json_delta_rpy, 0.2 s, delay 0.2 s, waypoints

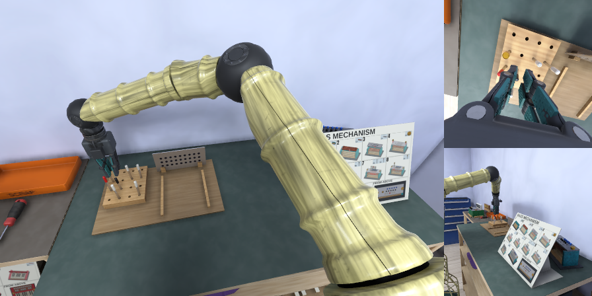R 697 339 138, 0 0 -100, 12 -99 0, 15. Base. Head -5 41. Camera 134 -8 694, 75 -7 -65, -9 -100 0

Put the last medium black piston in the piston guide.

{"arm": {"position": {"x": 1.0, "y": -2.0, "z": -1.1}, "rotation": {"roll": -0.1, "pitch": -0.1, "yaw": -0.1}}, "base": {"forward": 0.2, "left": 0.0, "turn_left": 0.0}, "head": {"pan": -0.7, "tilt": -0.1}}
